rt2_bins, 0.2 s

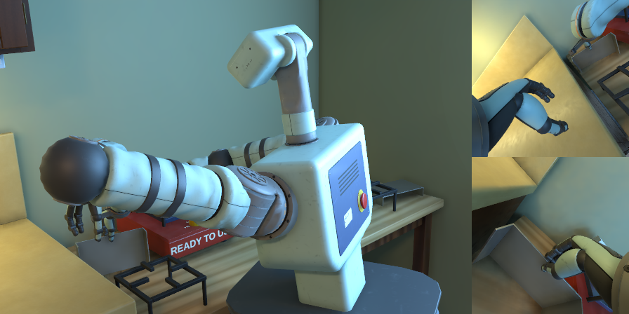R 621 -46 105, 10 -7 -99, 83 -54 12, 0, tips 14 36 103, 20 45 105, 5 44 105. L 441 223 263, 0 0 -100, -99 17 0, 50, tips 13 -8 104, 20 -71 105, 6 -71 106. Base. Camera -328 1012 724, 44 -85 -28, -89 -45 -4

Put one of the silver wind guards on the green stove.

0 128 128 138 128 128 128 255 128 128 128 128 128 128 128 128 128 128 128 128 128 128 128 97 128 128 128 128 128 128 128 128 128 128 128 128
